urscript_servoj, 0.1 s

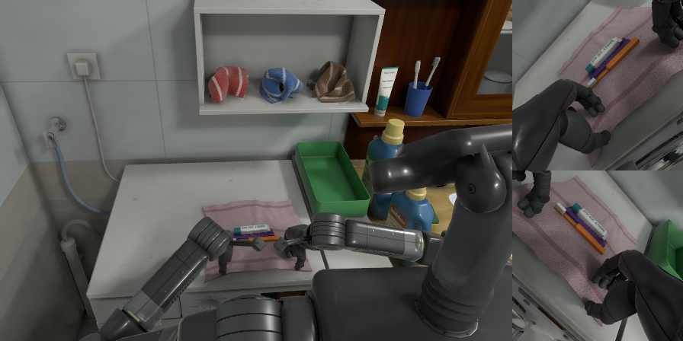R joints 61 9 -78 104 26 -89 69, 427 85 17, 0 0 -100, 96 27 0, 29, tips 15 25 124, 21 69 125, 4 69 125, -12 70 122, -28 72 109. L joints 17 53 -22 126 37 -78 36, 418 267 17, 0 0 -100, -99 11 0, 30, tips 15 -24 125, 24 -69 125, 7 -69 125, -10 -41 66, -21 -40 59. Torso joints 293. Base. Camera -252 249 786, 81 -7 -58, -6 -100 3
servoj([1.0726, 0.1602, -1.3700, 1.8090, 0.4563, -1.5578, 1.2044]) # right
rq_move(177) # right
set_thumb([0.015, 0.025, 0.124]) # right
set_index([0.021, 0.069, 0.125]) # right
set_middle([0.004, 0.069, 0.125]) # right
set_ring([-0.012, 0.070, 0.122]) # right
set_little([-0.028, 0.072, 0.109]) # right
servoj([0.3011, 0.9189, -0.3816, 2.1981, 0.6401, -1.3544, 0.6226]) # left
rq_move(177) # left
set_thumb([0.015, -0.024, 0.125]) # left
set_index([0.024, -0.069, 0.125]) # left
set_middle([0.007, -0.069, 0.125]) # left
set_ring([-0.010, -0.041, 0.066]) # left
set_little([-0.021, -0.040, 0.059]) # left
set_torso([0.293])
set_base([0.000, 0.000, 0.0000])

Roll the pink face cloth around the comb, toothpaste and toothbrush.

servoj([1.0721, 0.1598, -1.3708, 1.8076, 0.4564, -1.5573, 1.2045]) # right
rq_move(201) # right
set_thumb([0.015, 0.029, 0.124]) # right
set_index([0.021, 0.065, 0.125]) # right
set_middle([0.004, 0.064, 0.125]) # right
set_ring([-0.012, 0.065, 0.122]) # right
set_little([-0.028, 0.067, 0.109]) # right
servoj([0.2938, 0.9171, -0.3837, 2.1932, 0.6335, -1.3442, 0.6217]) # left
rq_move(204) # left
set_thumb([0.015, -0.031, 0.125]) # left
set_index([0.024, -0.064, 0.125]) # left
set_middle([0.007, -0.065, 0.126]) # left
set_base([0.000, 0.000, 0.0001])
